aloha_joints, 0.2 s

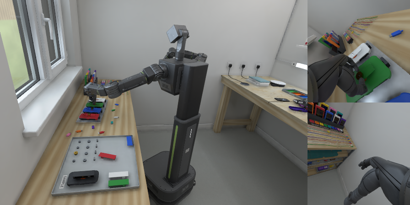R joints 102 72 -91 126 69 -75 56, 481 -266 1083, 0 -1 -100, 100 0 0, 81, tips 13 -11 103, 20 90 104, 5 89 105, -8 34 55, -18 33 50. L joints 31 67 -41 72 101 -49 -49, 517 464 843, 1 0 -100, -84 55 0, 13, tips 16 -22 90, 15 -56 92, 6 -38 60, -8 -34 55, -18 -33 49. Torso joints 737. Base. Camera -818 1040 1525, 66 -62 -42, -66 -75 8
[0.544, 1.175, -0.710, 1.258, 1.766, -0.856, -0.854, 0.16, 0.016, -0.022, 0.090, 0.015, -0.056, 0.092, 0.006, -0.038, 0.060, -0.008, -0.034, 0.055, -0.018, -0.033, 0.049, 1.786, 1.265, -1.586, 2.194, 1.205, -1.308, 0.973, 1.00, 0.013, -0.011, 0.103, 0.020, 0.090, 0.104, 0.005, 0.089, 0.105, -0.008, 0.034, 0.055, -0.018, 0.033, 0.050, 0.737, 0.000, 0.000, 0.000]

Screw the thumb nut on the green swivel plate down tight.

[0.544, 1.175, -0.710, 1.258, 1.766, -0.856, -0.854, 0.00, 0.016, -0.028, 0.088, 0.015, -0.048, 0.090, 0.006, -0.038, 0.060, -0.008, -0.034, 0.055, -0.018, -0.033, 0.049, 1.786, 1.264, -1.587, 2.193, 1.205, -1.308, 0.973, 0.99, 0.013, -0.011, 0.103, 0.020, 0.090, 0.104, 0.005, 0.089, 0.105, -0.008, 0.034, 0.055, -0.018, 0.033, 0.050, 0.737, 0.000, 0.000, 0.000]
